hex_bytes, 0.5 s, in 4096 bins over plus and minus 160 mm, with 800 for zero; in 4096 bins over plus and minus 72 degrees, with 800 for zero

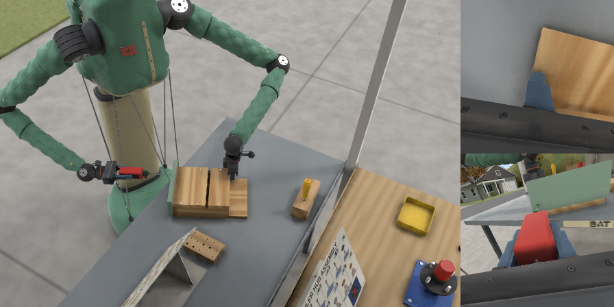R -435 1566 1424, 100 -3 -2, -2 0 -100, 42. L 39 1576 1413, 0 100 0, -3 0 -100, 0. Base. Camera 1612, 1 71 71, 100 -2 0

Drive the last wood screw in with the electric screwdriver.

7FE8098A1800800800B5C800800800800800800FFF800800800
